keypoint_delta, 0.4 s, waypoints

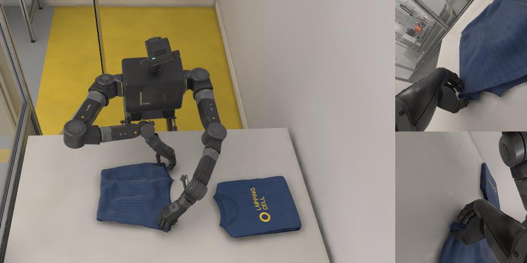R -30 1647 1187, -6 95 -30, 100 5 -7, 25, tips 15 27 124, 21 69 125, 4 64 125, -12 67 121, -27 66 109. L 2 1648 880, -1 98 -19, 94 7 34, 23, tips 15 -27 124, 20 -67 125, 4 -65 125, -12 -65 122, -27 -68 109. Base. Camera 2465, 6 76 65, 100 -8 0

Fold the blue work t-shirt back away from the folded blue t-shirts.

R493504502510500499486500501t501506500i500495500m500492500r500493500l500492500 L494504499492499494516501502t500493500i501506501m500508500r500508500l500508500 B500500500
